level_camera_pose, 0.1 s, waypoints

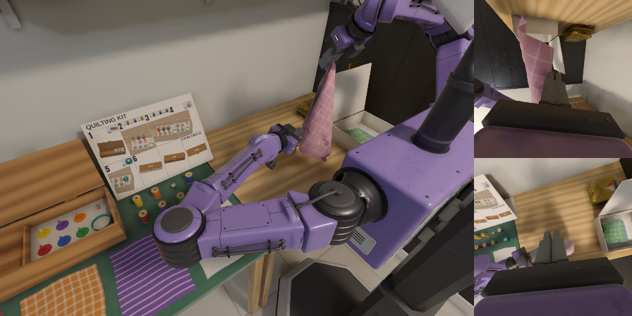R 258 261 707, -27 81 52, 89 0 46, 6. L 203 481 659, 67 26 70, -68 -18 71, 2. Base. Camera 717, -1 67 74, 100 2 0
R564565427473581552589500546006 L551620415567526570432482571002 B500500500

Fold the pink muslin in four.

R567567428473581552589501545005 L543615412569545557437497578002
